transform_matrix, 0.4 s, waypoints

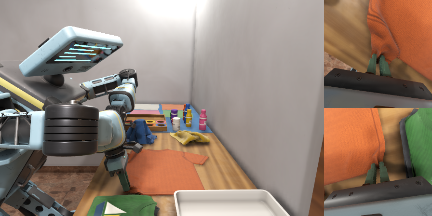R 423 -131 19, 27 -1 -96, -1 -100 1, 11. L 360 107 16, 5 2 -100, 45 -90 0, 11. Base. Camera 518 -820 455, 3 98 -22, 100 -3 2
right matrix: 0.964 -0.006 0.266 0.423 -0.004 -1.000 -0.008 -0.131 0.266 0.007 -0.964 0.019; gripper: 0.011
left matrix: 0.894 0.445 0.054 0.360 0.445 -0.895 0.024 0.107 0.059 0.003 -0.998 0.016; gripper: 0.011
base: 0.000 0.000 0.000

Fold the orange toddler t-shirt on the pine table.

right matrix: 0.964 -0.006 0.266 0.423 -0.004 -1.000 -0.008 -0.131 0.266 0.007 -0.964 0.018; gripper: 0.022
left matrix: 0.893 0.446 0.054 0.360 0.445 -0.895 0.026 0.107 0.060 0.001 -0.998 0.015; gripper: 0.022
